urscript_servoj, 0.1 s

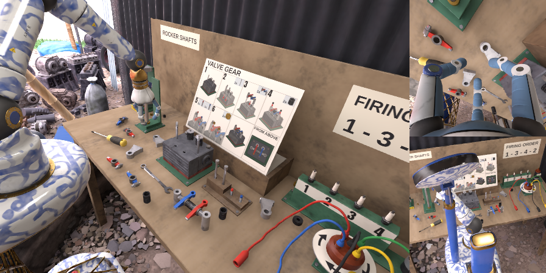R joints -48 43 -37 103 36 40 71, 525 157 124, 10 0 -99, 19 -98 2, 47, tips 0 -32 147, 27 16 146, -27 15 147. Torso joints 588. Base. Camera 85 -620 609, 61 58 -54, 72 -69 7
servoj([-0.8318, 0.7443, -0.6544, 1.8023, 0.6303, 0.7043, 1.2359])
rq_move(171)
set_thumb([0.000, -0.032, 0.147])
set_index([0.027, 0.016, 0.146])
set_middle([-0.027, 0.015, 0.147])
set_torso([0.588])
set_base([0.000, 0.000, 0.0000])

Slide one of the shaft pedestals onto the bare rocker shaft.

servoj([-0.7877, 0.8393, -0.6628, 1.7119, 0.6773, 0.7822, 1.3641])
rq_move(169)
